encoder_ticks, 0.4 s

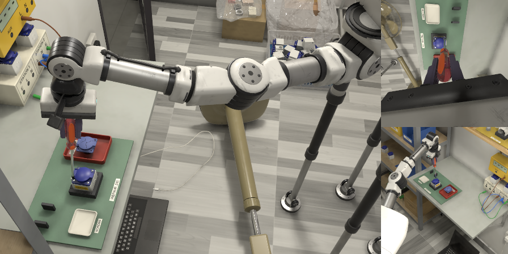R joints -17 99 70 34 -76 -98 84, 967 0 260, 17 -1 -98, 97 -19 17, 22. Torso joints 680. Base. Camera 883 662 1066, -18 -59 -79, -96 29 0
1858,3170,2847,2435,1183,929,3009,22,680,0,0,2048

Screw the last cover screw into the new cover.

1863,3170,2838,2421,1190,928,2430,0,679,0,0,2048
